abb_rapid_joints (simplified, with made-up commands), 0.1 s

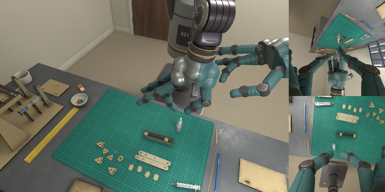R joints -34 71 -20 60 -6 57 107, 822 144 914, 8 -8 -99, 20 -97 9, 24, tips 0 -27 232, 37 164 207, 0 25 235, -37 162 208. L joints 82 67 79 109 -51 39 -142, 707 292 996, 46 -66 -59, 82 57 0, 51, tips 0 41 232, 37 -164 206, 0 -38 235, -37 -164 206. Torso joints 117. Camera 1268 194 1435, -62 -30 -73, -41 91 -2
T_ROB_R: MoveAbsJ [-33.7,71.2,-19.7,59.6,-6.3,56.8,107.0], v10, fine, tool0;
T_ROB_R: g_MoveTo 23.8;
T_ROB_R: Set_thumb [0.0,-27.4,231.8];
T_ROB_R: Set_index [36.8,163.7,206.9];
T_ROB_R: Set_middle [0.0,24.7,234.8];
T_ROB_R: Set_ring [-36.8,162.4,208.4];
T_ROB_L: MoveAbsJ [82.4,67.4,79.0,108.7,-50.5,38.5,-142.1], v10, fine, tool0;
T_ROB_L: g_MoveTo 51.3;
T_ROB_L: Set_thumb [0.0,41.3,231.7];
T_ROB_L: Set_index [36.8,-164.2,206.1];
T_ROB_L: Set_middle [0.0,-38.3,234.9];
T_ROB_L: Set_ring [-36.8,-164.2,206.4];
Set_torso [116.8];

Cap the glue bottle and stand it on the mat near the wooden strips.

T_ROB_R: MoveAbsJ [-33.8,69.4,-19.7,59.5,-6.4,59.2,106.3], v200, fine, tool0;
T_ROB_R: g_MoveTo 23.5;
T_ROB_R: Set_thumb [0.0,-27.2,231.8];
T_ROB_R: Set_index [36.9,163.4,207.2];
T_ROB_R: Set_middle [0.0,25.3,234.6];
T_ROB_R: Set_ring [-36.9,164.8,206.1];
T_ROB_L: MoveAbsJ [82.4,67.5,79.1,108.7,-50.8,38.7,-141.8], v20, fine, tool0;
T_ROB_L: g_MoveTo 51.2;
T_ROB_L: Set_thumb [0.0,40.9,231.6];
T_ROB_L: Set_index [36.9,-164.1,206.2];
T_ROB_L: Set_middle [0.0,-38.4,234.8];
T_ROB_L: Set_ring [-36.9,-164.3,206.3];
Set_torso [115.6];
